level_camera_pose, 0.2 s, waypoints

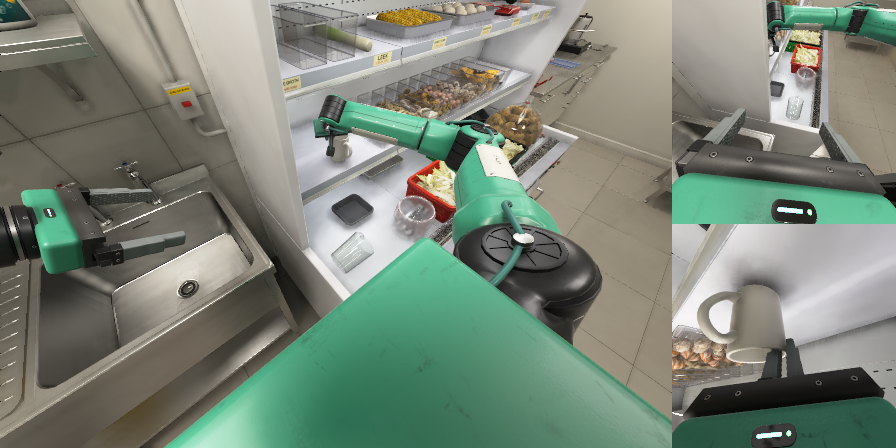R -23 443 782, -9 73 68, -99 2 -15, 8. L -284 270 236, 56 52 65, 72 9 -69, 110. Camera 865, 0 78 63, 100 0 0
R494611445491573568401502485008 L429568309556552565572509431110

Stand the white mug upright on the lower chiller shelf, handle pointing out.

R494611445491573568401502485000 L429568309556551565572509431110
